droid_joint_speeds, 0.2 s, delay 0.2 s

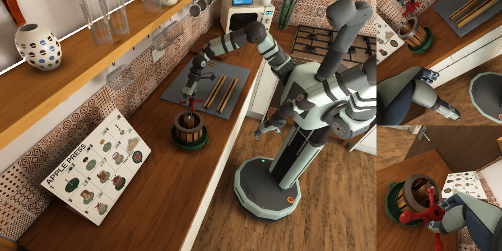R joints 141 4 -24 86 -44 -23 -24, 587 -250 200, -1 -2 -100, 82 57 -2, 17, tips 12 18 105, 13 59 105, 5 38 52, -8 36 47. L joints 168 3 29 139 1 -17 1, 304 54 161, -40 5 -92, -80 47 37, 81, tips 13 10 103, 18 -89 104, 3 -89 105, -11 -90 102. Torso joints 783. Base. Camera 873 524 941, -22 -62 -75, -94 34 -1

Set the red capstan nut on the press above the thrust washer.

[-0.24, -0.04, 0.29, -0.58, -0.04, -0.29, 0.14, 0.97, 0.000, 0.000, 0.000, 0.000, 0.000, 0.000, 0.000, 0.000, 0.000, 0.000, 0.000, 0.000, 0.01, 0.00, 0.00, 0.00, 0.00, 0.00, 0.01, 0.00, 0.000, 0.000, 0.000, 0.000, 0.000, 0.000, 0.000, 0.000, 0.000, 0.000, 0.000, 0.000, 0.000, 0.000, 0.000, 0.00]
